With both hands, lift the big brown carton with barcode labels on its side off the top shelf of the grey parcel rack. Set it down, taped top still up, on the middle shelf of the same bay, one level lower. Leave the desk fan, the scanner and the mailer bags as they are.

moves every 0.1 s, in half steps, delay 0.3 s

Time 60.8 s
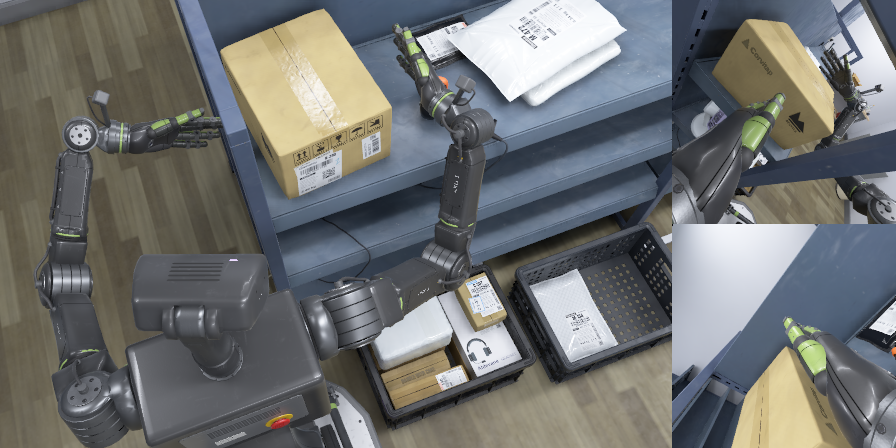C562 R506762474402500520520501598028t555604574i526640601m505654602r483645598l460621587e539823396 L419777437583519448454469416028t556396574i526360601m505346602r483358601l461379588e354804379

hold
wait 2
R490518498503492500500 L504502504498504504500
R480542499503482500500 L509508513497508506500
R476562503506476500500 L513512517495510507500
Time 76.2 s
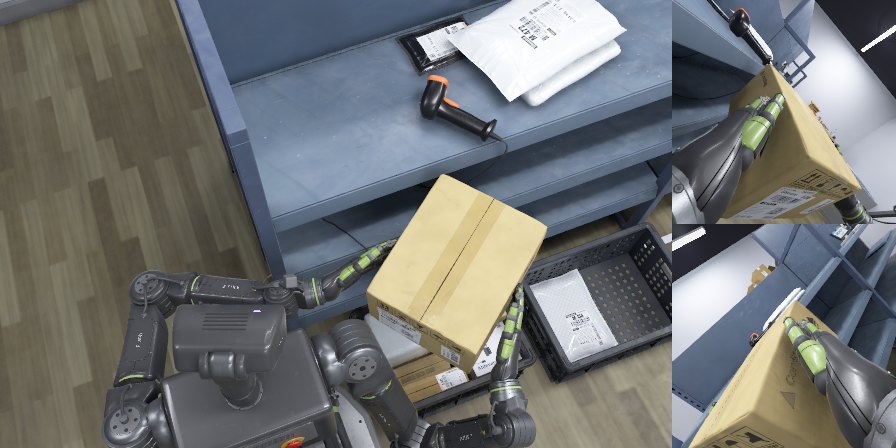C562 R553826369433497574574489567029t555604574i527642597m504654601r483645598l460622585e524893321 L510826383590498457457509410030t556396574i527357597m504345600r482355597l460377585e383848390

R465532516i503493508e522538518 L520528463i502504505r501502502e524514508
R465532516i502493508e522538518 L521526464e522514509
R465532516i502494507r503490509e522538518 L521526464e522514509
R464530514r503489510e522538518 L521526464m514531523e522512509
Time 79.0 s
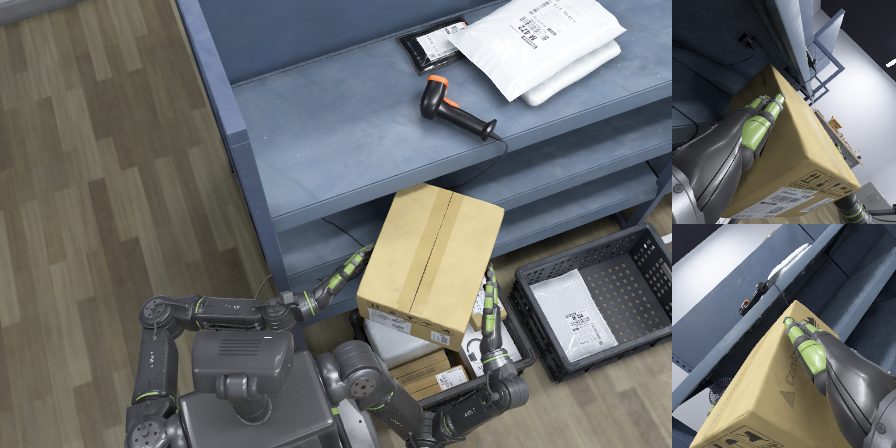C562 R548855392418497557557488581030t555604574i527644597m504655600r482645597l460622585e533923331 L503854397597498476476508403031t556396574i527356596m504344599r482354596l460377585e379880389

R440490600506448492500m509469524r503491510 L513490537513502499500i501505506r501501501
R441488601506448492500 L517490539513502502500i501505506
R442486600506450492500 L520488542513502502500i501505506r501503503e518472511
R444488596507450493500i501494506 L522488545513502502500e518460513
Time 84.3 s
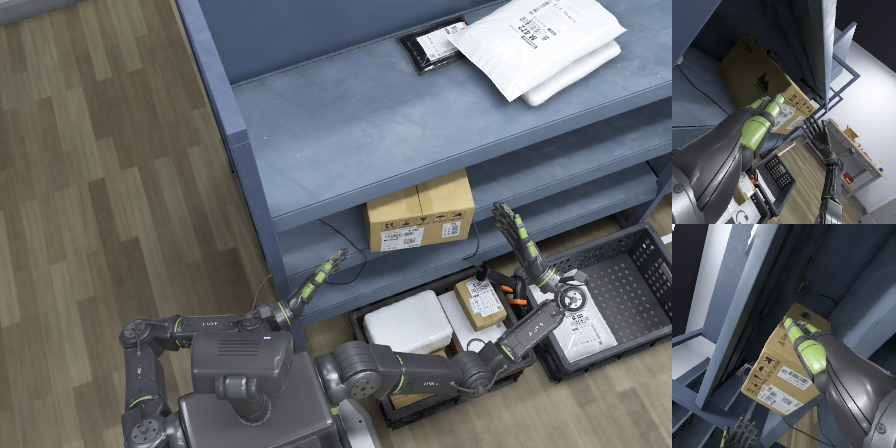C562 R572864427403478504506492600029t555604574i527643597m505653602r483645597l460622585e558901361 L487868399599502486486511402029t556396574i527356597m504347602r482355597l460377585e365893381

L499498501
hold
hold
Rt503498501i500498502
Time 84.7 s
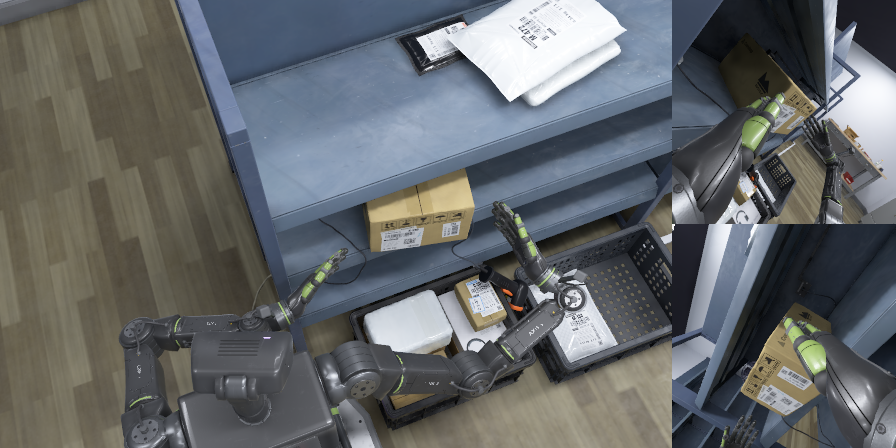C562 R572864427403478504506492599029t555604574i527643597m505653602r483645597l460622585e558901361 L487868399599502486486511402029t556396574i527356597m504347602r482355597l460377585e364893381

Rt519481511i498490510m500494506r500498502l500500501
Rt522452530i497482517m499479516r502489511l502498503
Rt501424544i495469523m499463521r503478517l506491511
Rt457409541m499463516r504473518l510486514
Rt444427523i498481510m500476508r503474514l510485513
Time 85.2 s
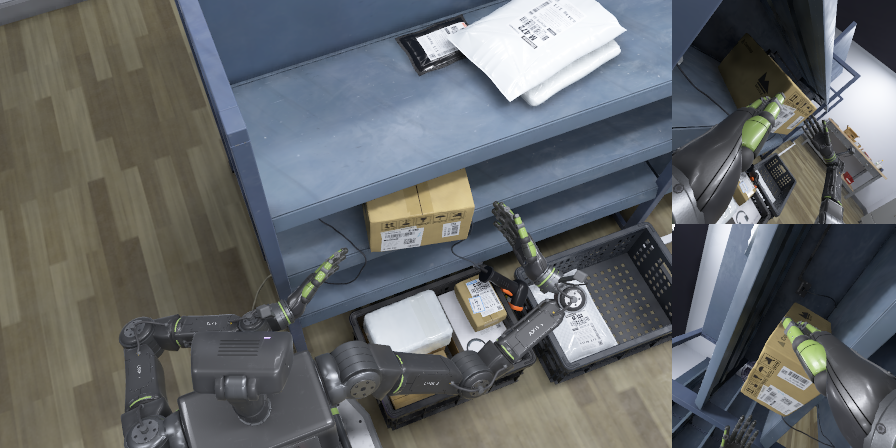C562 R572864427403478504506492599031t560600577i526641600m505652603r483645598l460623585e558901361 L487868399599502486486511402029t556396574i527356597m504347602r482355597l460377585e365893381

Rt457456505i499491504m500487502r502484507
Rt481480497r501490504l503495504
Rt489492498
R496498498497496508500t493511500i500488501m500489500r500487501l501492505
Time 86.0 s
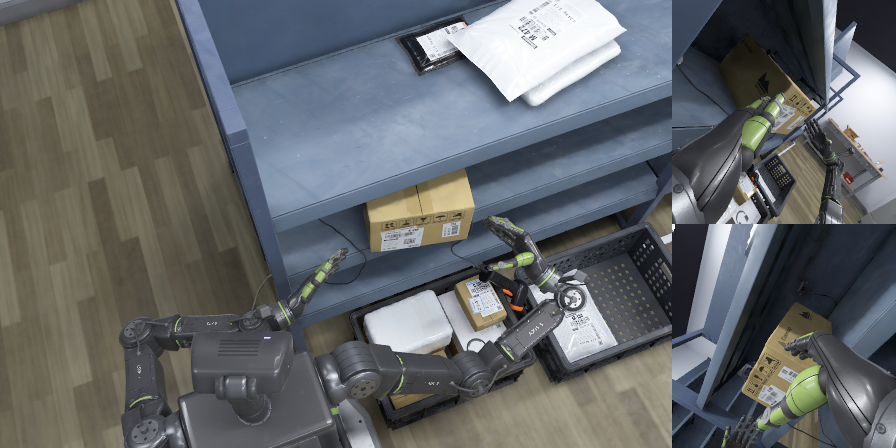C562 R572864427404473502504494600090t516495624i521599626m504601625r487601622l472601604e557903361 L487868399599502486486511402029t556396574i527356597m504347602r482355597l460377585e365893381

R499504482481464562500t501517500i500490501m500494500r500492500l500492502
R506506483482462560500t500504500i500498500m500499500l500495501
R513508485484462559500t501516499i500491500m500494500l500497500
R519510488484460559500t499495500i500501500
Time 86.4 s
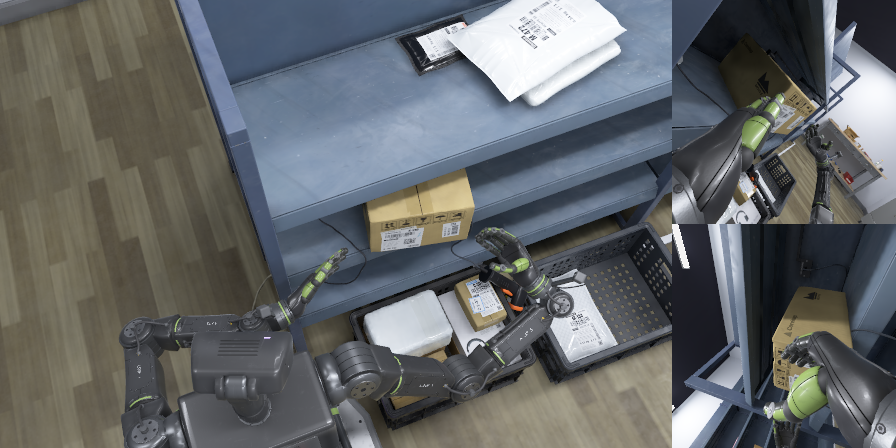C562 R572864422425435488482503598068t515506624i521588625m504590625r487589622l472592608e551912360 L487868399599502486486511402029t556396574i527356597m504347602r482355597l460377585e365893381

R523512490485460557500
R529516493485460557500i500503500
R534522496485458557500t500496500e477520484
R538526500486458559500e478518482
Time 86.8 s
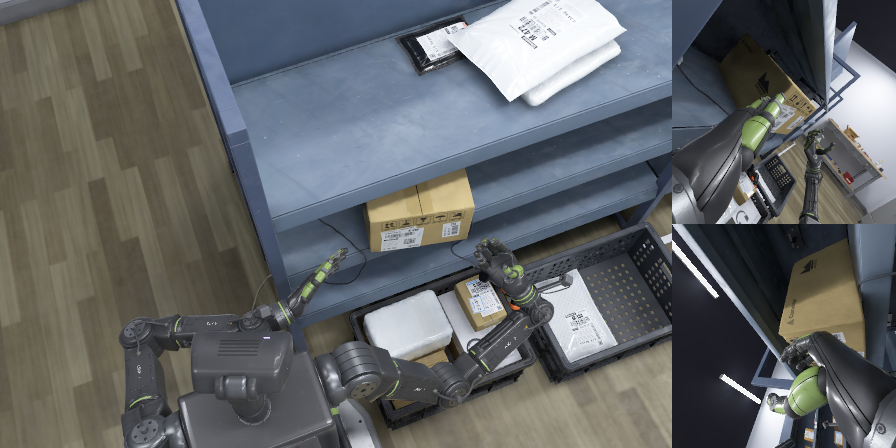C562 R577865419467407482453500588054t515515624i521582626m504585625r488585622l473583611e543919358 L487868399599502486486511402029t556396574i527356597m504347602r482355597l460377585e365893381

R541532503486458559500e478516482
R542538507489458559500e479516484
R544542509491458558500e481514485
R542548513491458558500
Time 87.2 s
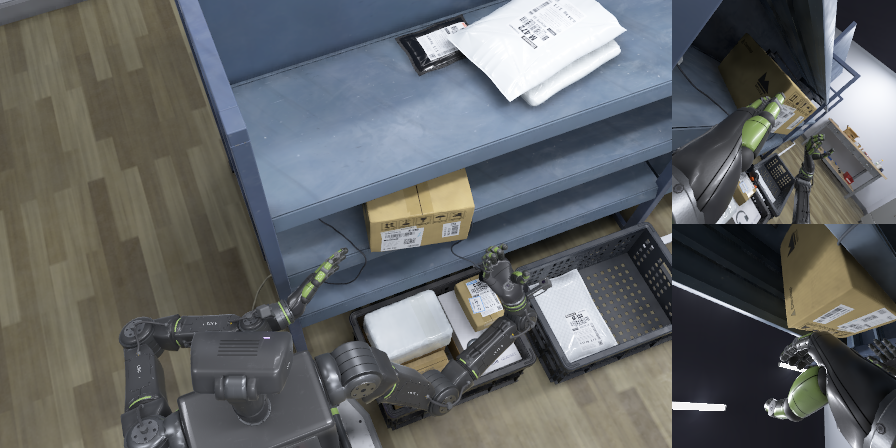C562 R587870418517402490432481571060t515509625i521584626m504585625r488585622l473583611e538923354 L487868399599502486486511402029t556396574i527356597m504347602r482355597l460377585e365893381

R542554516492458559500
R540560520492458559500
R537566523492458559500
R533572524492458562500
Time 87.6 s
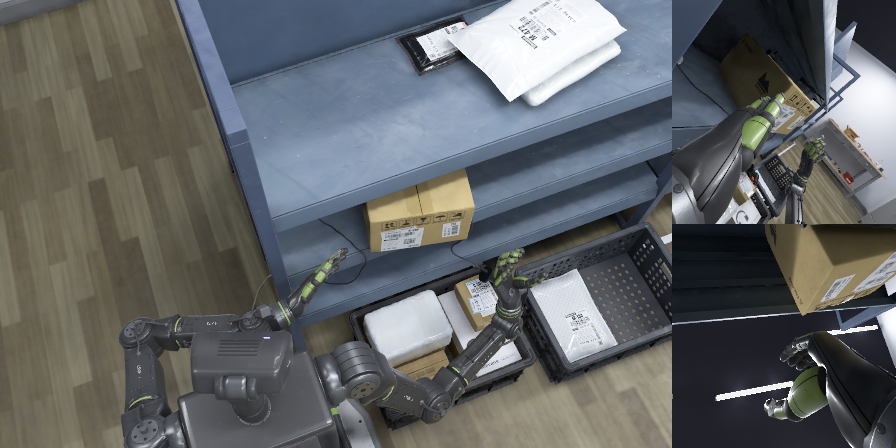C562 R599881421559420509428452550060t515509625i521584626m504585625r488585622l473583611e534926350 L487868399599502486486511402029t556396574i527356597m504347602r482355597l460377585e365893381

R529576525492460562500
R522580526493462561500
R516586529495462562500
R509588530493464563500
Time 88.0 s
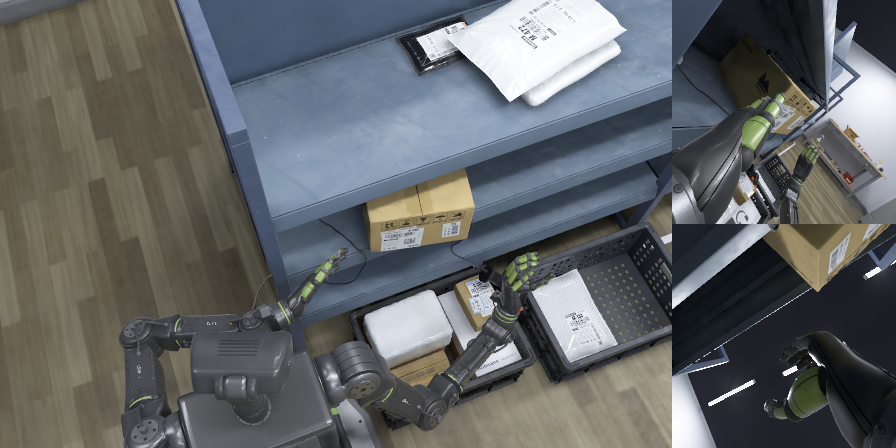C562 R607896426581450532441427534060t515509625i521584626m504585625r488585622l473583611e532927347 L487868399599502486486511402029t556396574i527356597m504347602r482355597l460377585e365893381

R502592528493464563500
R493592528493466563500
R486594526493468566500
R476596525493468566500
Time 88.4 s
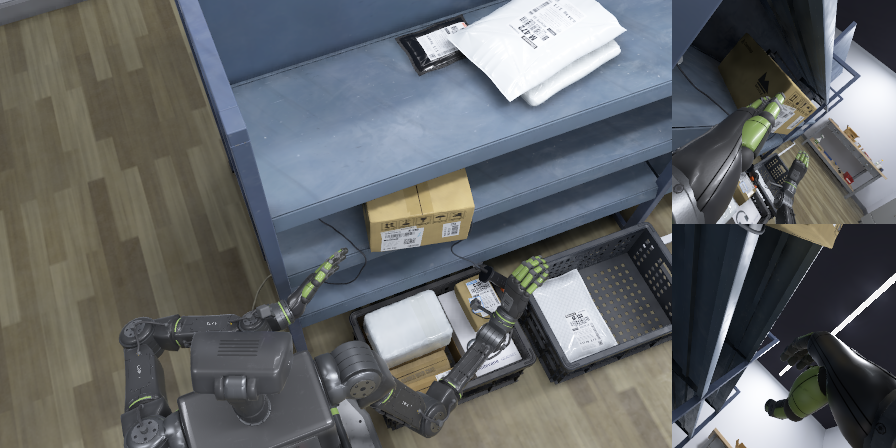C562 R611920434580498559479406525060t515509625i521584626m504585625r488585622l473583611e533926342 L487868399599502486486511402029t556396574i527356597m504347602r482355597l460377585e365893381

R468596521493470566500e527478485
R461594520490474566500e530476488
R454592515489476568500e529476493
R453584511489480562500
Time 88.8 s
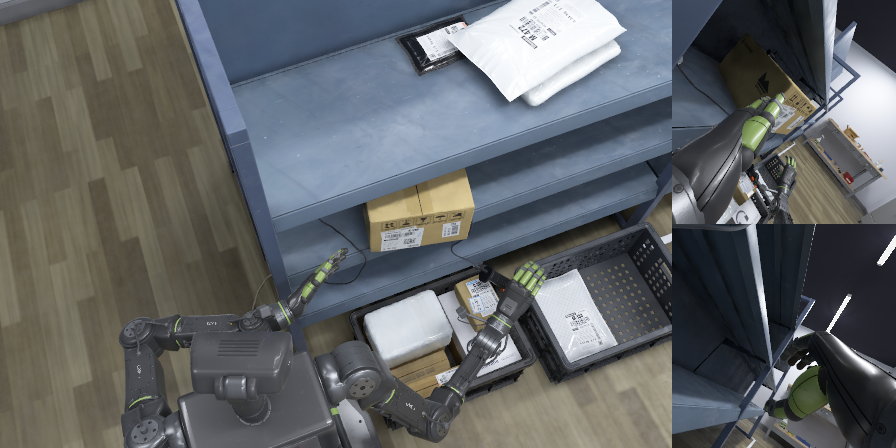C562 R608940439559532574516405528060t515509625i521584626m504585625r488585622l473583611e535924339 L487868399599502486486511402029t556396574i527356597m504347602r482355597l460377585e365893381

R460566507490484548500
R470542503492490532500
R484518501495496515500
hold
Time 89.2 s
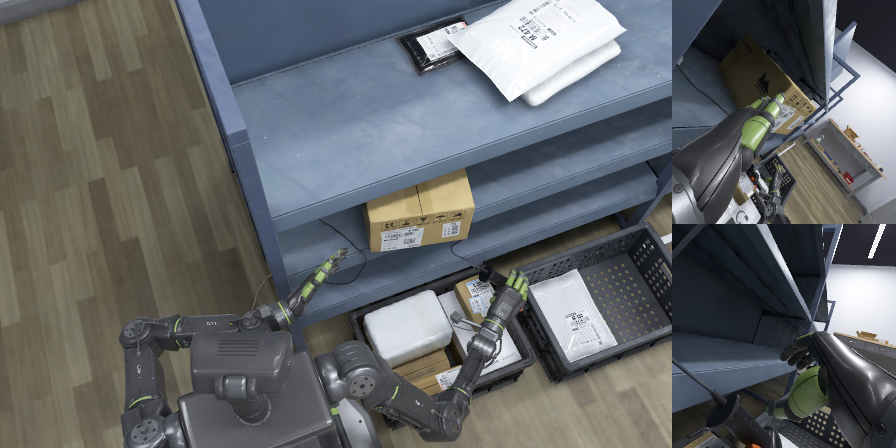C562 R596964442518560578556429542060t515509625i521584626m504585625r488585622l473583611e543918338 L487868399599502486486511402029t556396574i527356597m504347602r482355597l460377585e365893381

hold
hold
R500496500500500500500
R500504508
R501520524
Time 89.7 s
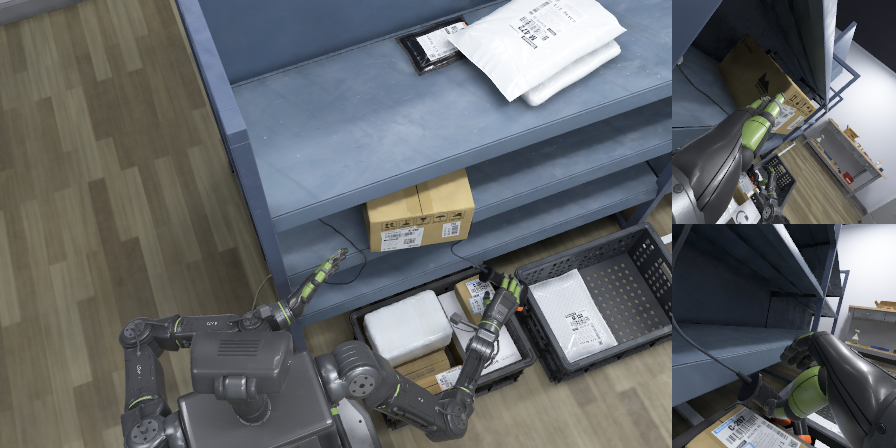C562 R593969442509563577562436545061t515509625i521584626m504585625r488585622l473583611e544917338 L487868399599502486486511402029t556396574i527356597m504347602r482355597l460377585e365893381

R500530535
R500532535
R500528533
R500526530
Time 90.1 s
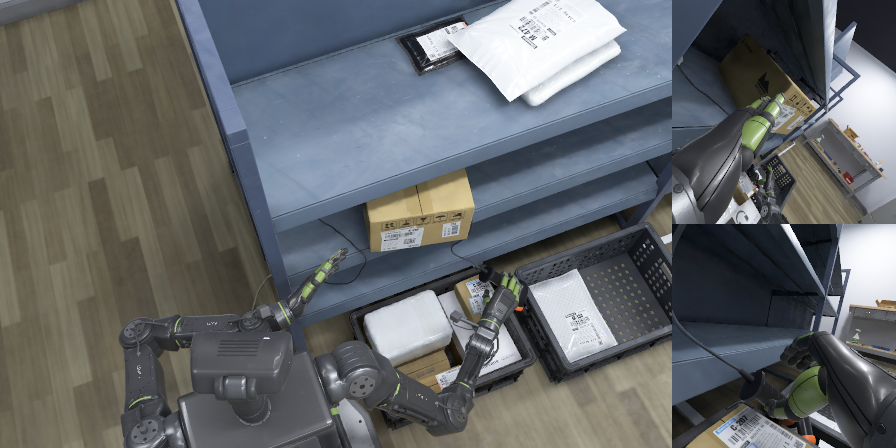C562 R593973447509563577562436545060t515509625i521584626m504585625r488585622l473583611e544918345 L487868399599502486486511402029t556396574i527356597m504347602r482355597l460377585e365893381

R502524526
R501520521
R501512516
R498504507
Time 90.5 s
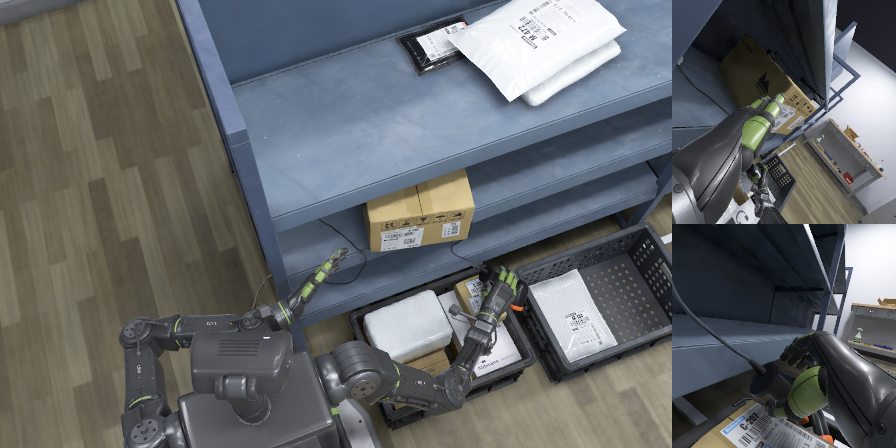C562 R593980453509563577562436545060t515509625i521584626m504585625r488585622l473583611e543919357 L487868399599502486486511402029t556396574i527356597m504347602r482355597l460377585e365893381

hold
hold
Rt500504500i500496500m500495500r500496500
Rr500495500l499502498
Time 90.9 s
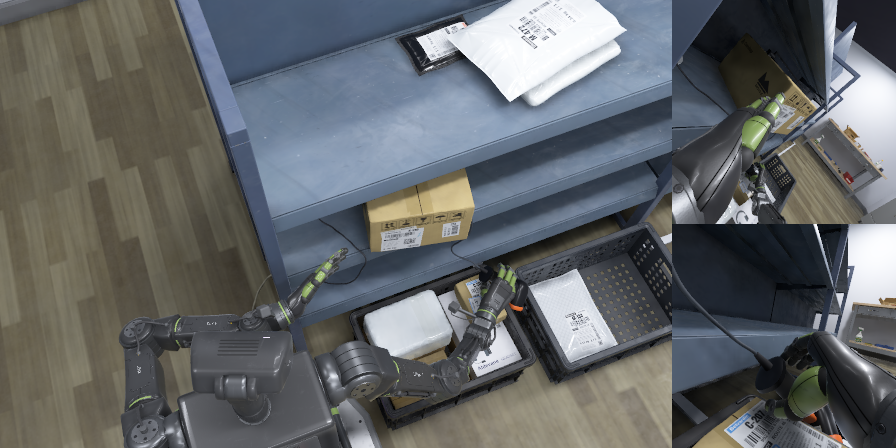C562 R593981455509563577562436545061t515509625i521584626m504585625r488585622l473583611e542919361 L487868399599502486486511402029t556396574i527356597m504347602r482355597l460377585e365893381

Rt500504500i500495500m500495500r500495500
Rt500504500i500495500m500495500r500495500
Rt500504500i500495500m500495500r500495500l500497499
Rt500504500i500494500m500495500r500495500l500494500
Rt500504500i500494500m500495500r500495500l500494500
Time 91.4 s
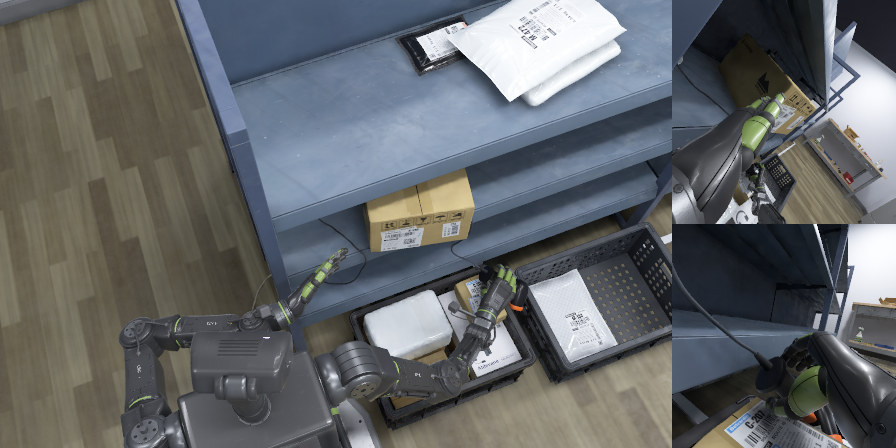C562 R593981455509563577562436545052t515513625i521580626m504580625r488580622l473585609e542919361 L487868399599502486486511402029t556396574i527356597m504347602r482355597l460377585e365893381

Rt500504500i500494500m500495500r500494500l500494500
Rt500504500i500494500m500495500r500494500l500494500
Rt500505500i500494500m500495500r500494500l500494500
Rt500505500i500494500m500495500r500494500l500494500
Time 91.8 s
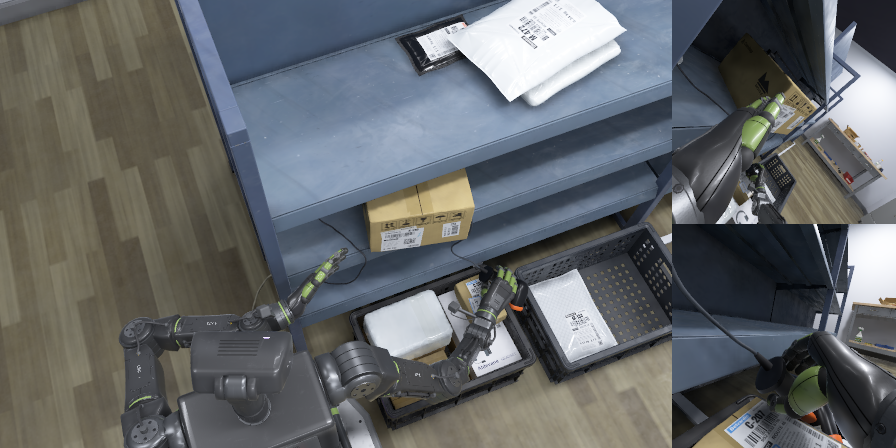C562 R593981455509563577562436545040t515517625i521572626m504573625r488574622l472579609e542919361 L487868399599502486486511402029t556396574i527356597m504347602r482355597l460377585e365893381

Rt500501500i500498500m500499500r500494500l500492500
Rt501515497i500492498m500497499r500497499l500492500
Rt503531490i499485495m500493497r500495498
Rt504542483i499479492m500489496r500493498
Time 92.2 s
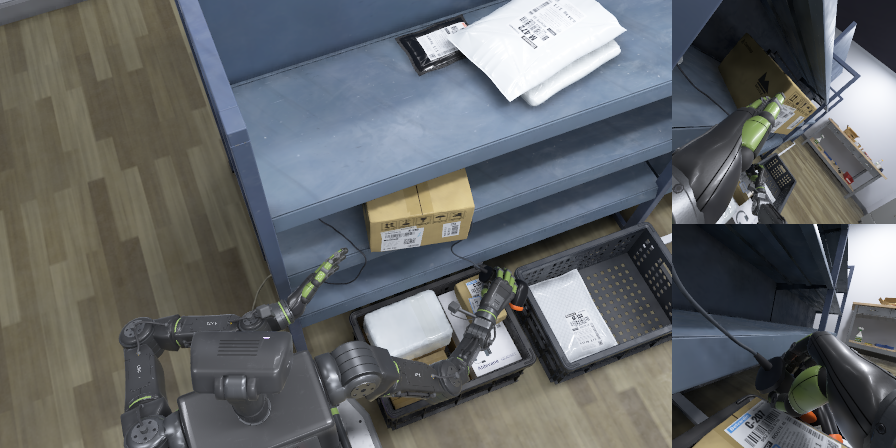C562 R593981455509563577562436545033t515520625i521567626m504569626r488567622l472571609e542919361 L487868399599502486486511402029t556396574i527356597m504347602r482355597l460377585e365893381

Rr501494498
Rt504540483i499476491m501487495l500498500
Rt503539484m501486495r501493498
hold
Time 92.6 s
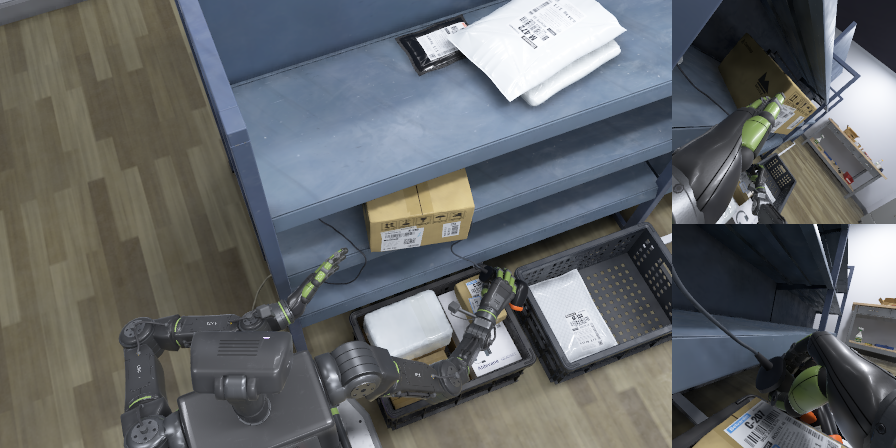C562 R593981455509563577562436545030t516523624i521567626m504569625r487567622l472565609e542919361 L487868399599502486486511402029t556396574i527356597m504347602r482355597l460377585e365893381

hold
R503486500
R507472499
R509460497
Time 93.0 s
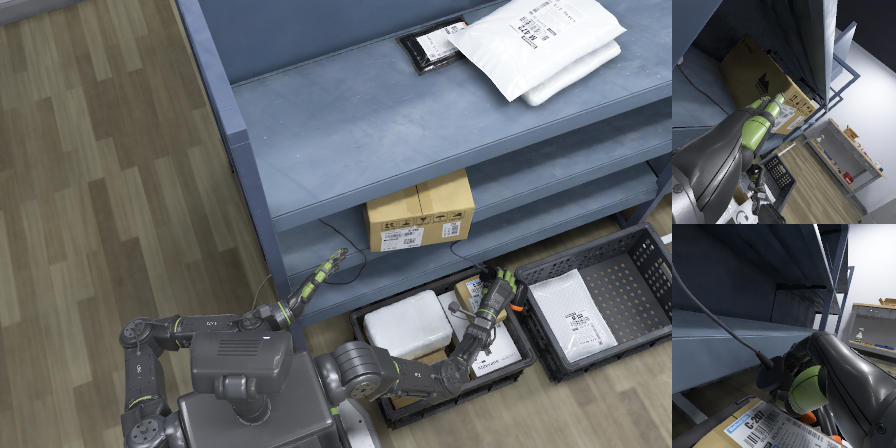C562 R593981455509563577562436546030t516523624i520567626m504569625r487567622l472563609e542919361 L487868399599502486486511402029t556396574i527356597m504347602r482355597l460377585e365893381

R512452495
R515446489
R515442484
R517438474
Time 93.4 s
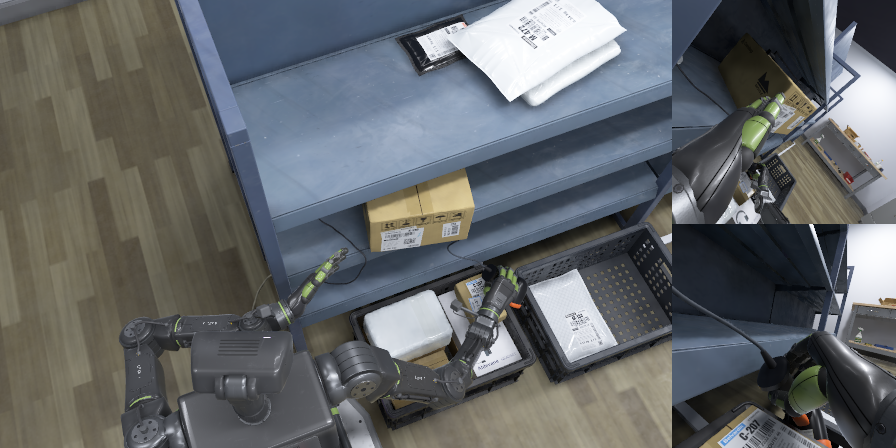C562 R595976455509564577562436546029t516523624i519567626m504568625r487564621l472563609e545917355 L487868399599502486486511402029t556396574i527356597m504347602r482355597l460377585e365893381

R518432464t500540483r500498500
R516432450
R514438441
R508452438
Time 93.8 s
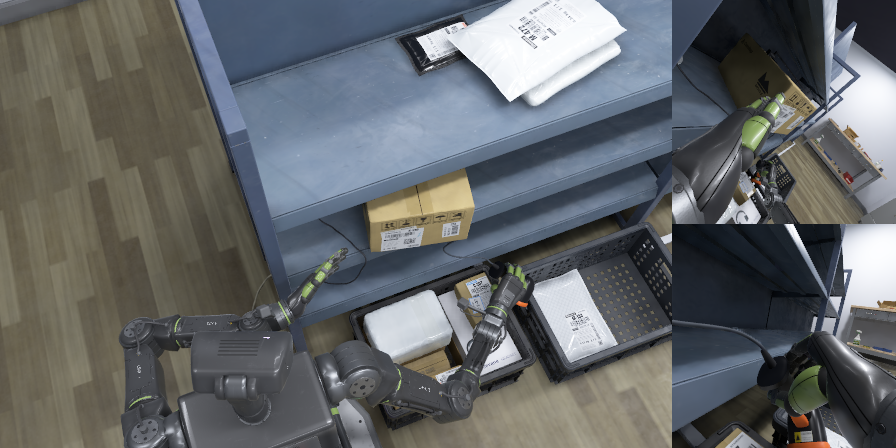C562 R599963450509564577562436545029t517523624i519567626m504568625r488563621l472563609e548913343 L487868399599502486486511402029t556396574i527356597m504347602r482355597l460377585e365893381

R502464441
R499476449
R497486459
R497492479
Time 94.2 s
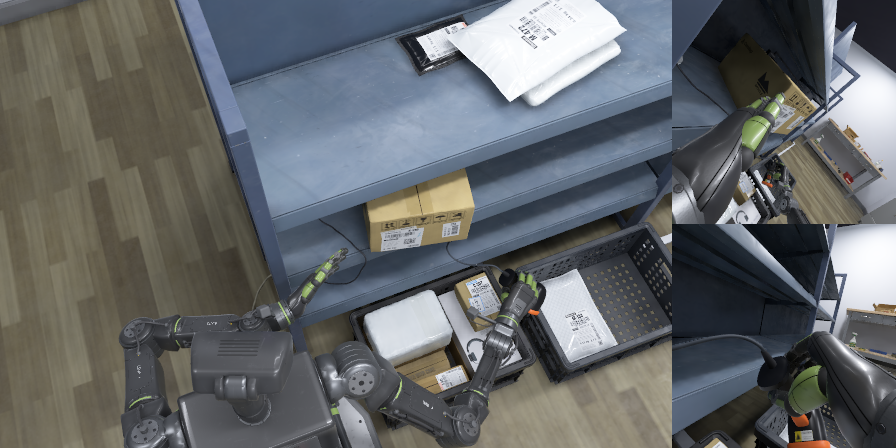C562 R602951437509564576563437545029t517523624i519567626m504568626r487563621l472563609e549908327 L487868399599502486486511402029t556396574i527356597m504347602r482355597l460377585e365893380

Rt499540484i501475491r501497499
R499498501
hold
hold
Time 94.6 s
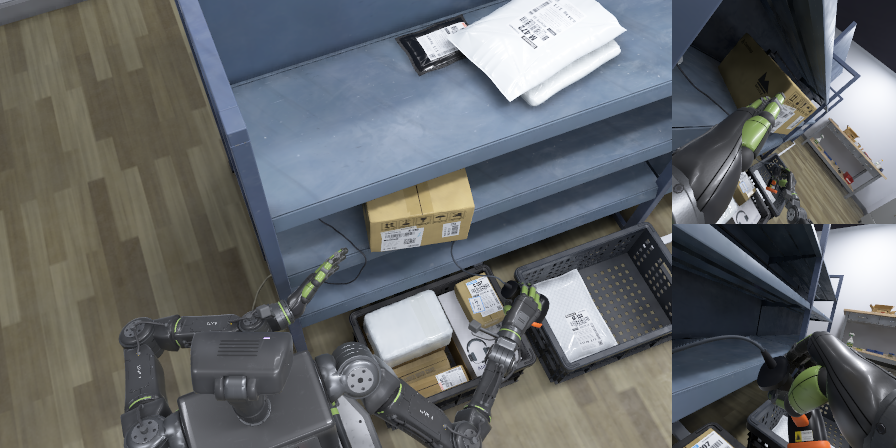C562 R602949430509563577563436545029t517523624i519567626m504568626r487563621l472563609e549906322 L487868399599502486486511402029t556396574i527356597m504347602r482355597l460377585e365893380

hold
R499492499 L499494501
R499486499e507482502 L499488501e501488501
R499478501e507474502 L497482500e501480501
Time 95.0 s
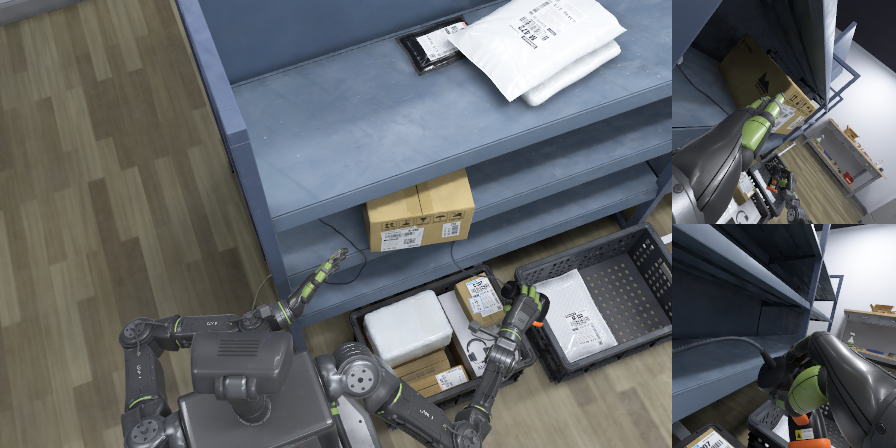C562 R602949430509563577563436545029t516523624i520566626m504568626r488564621l472563609e549905322 L487868399599502486486511402029t556396574i527356597m504347602r482355597l460377585e365893381

R499472501e504472504 L497476500e500474500
R499468501e501470501 L499470501e503470500
R499460501e501462501 L499462501e503464500
R497454500e501458501 L499456501e501458501
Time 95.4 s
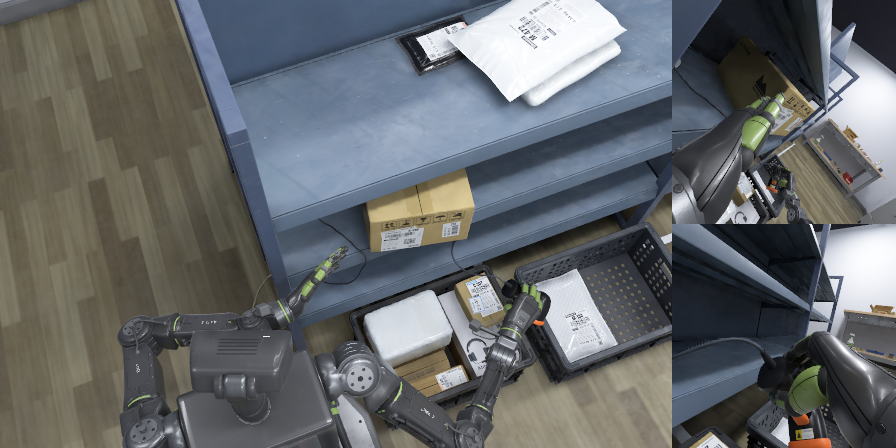C562 R602945430509564577563436545029t516523624i520566626m504568626r488564621l472563609e550901322 L487864399599502486486511402029t556396574i527356597m504347602r482355597l460377585e364889381

R499450499e501456499 L497452500e503454503
R500448500e500458497 L497450500e501452504
R499450501t499540484r500497499e500460500 L499452501e503454503
R497454500e501458501 L499456501e501458501
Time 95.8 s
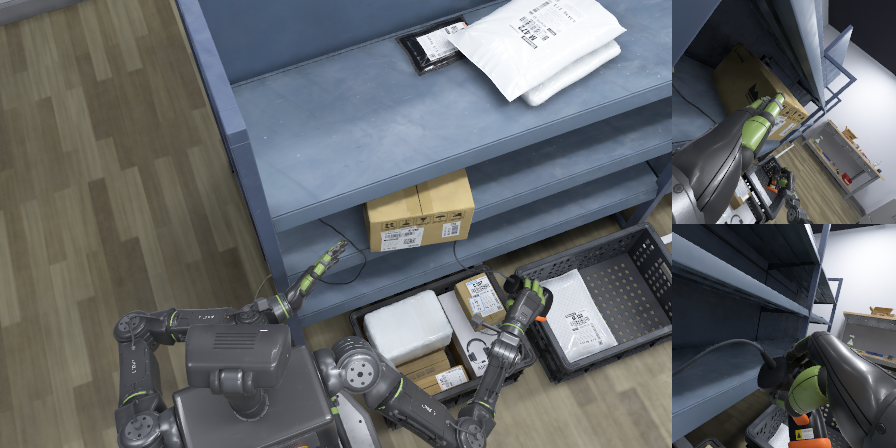C562 R602936430509563577563436545029t516523624i520566626m504568626r488564621l472563609e549892322 L487855399599502486486511402029t556396574i527356597m504347602r482355597l460377585e365880381

R497456500e501456501 L497458503e503460500
R499454501e501456501 L496456501e501458501
R499458501e503458503 L497458500e501460501
R499458501e501460501 L499460501e501460501
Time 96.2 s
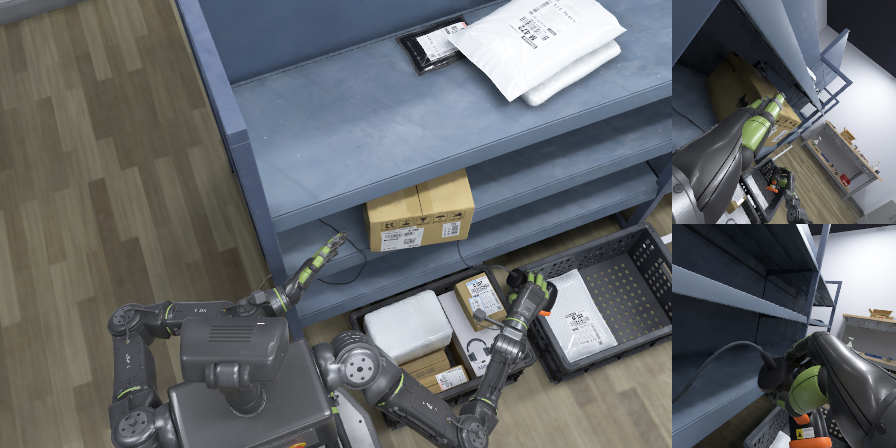C562 R602925430509563577563436545029t515523624i520566626m504568626r487564621l472563609e549883322 L488845399599502486486511402029t556396574i527356597m504347602r482355597l460377585e365870381

R499458499e501460501 L499460501e503462500
R497456500e501458501 L497458500e503460500
R497454500e501458501 L497456500e501458501
R499456501e501458501 L497458503e501458501
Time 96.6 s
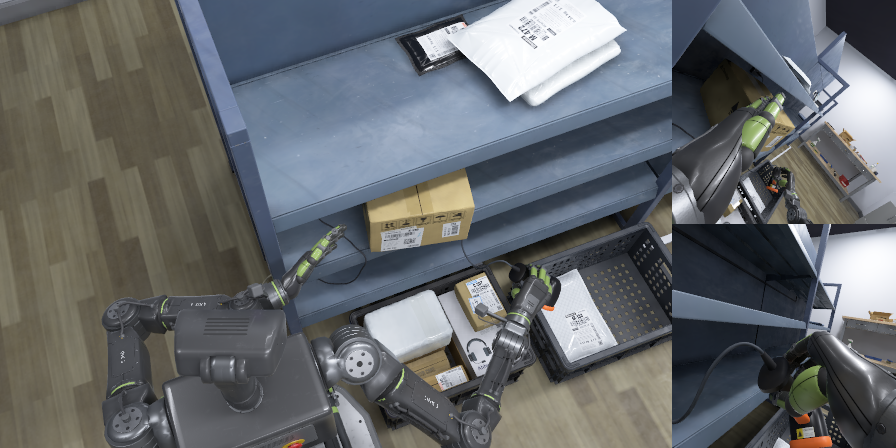C562 R602916430509563577563436545029t515523624i520566626m504568626r487564621l472563609e549874322 L488836399599502486486511402029t556396574i527356597m504347602r482355597l460377585e365861381

R499458501e503458503 L497460503e503460500
R499456501e501458501 L499458501e501458501
R497456500e501458501 L497458500e503458500
R497454500e501456501 L497456500e501458501
